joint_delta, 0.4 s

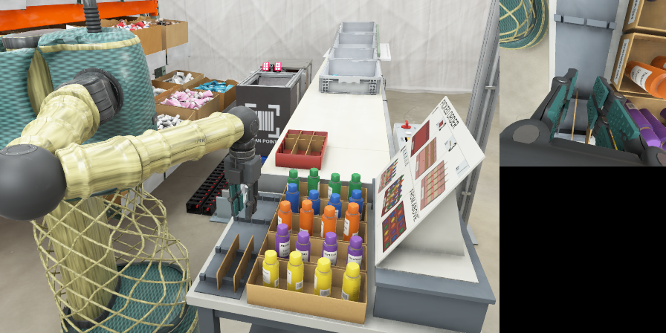R joints 102 82 75 134 -91 -86 -13, 498 -374 109, 0 1 -100, 90 -43 -1, 26. Torso joints 568. Base. Camera 522 -1269 631, -1 91 -41, 100 0 -2

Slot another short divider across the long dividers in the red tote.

R516614486485483476290500 B500500500
